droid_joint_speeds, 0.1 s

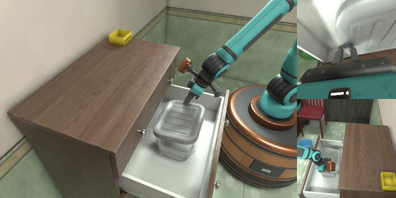R joints 5 3 133 -26 26 63, 624 -97 170, 33 -22 -92, 71 69 9, 21. Camera 1083 500 816, -30 -69 -66, -92 39 1

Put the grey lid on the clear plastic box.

[0.01, 0.03, 0.02, -0.04, -0.05, 0.04, 1.00]
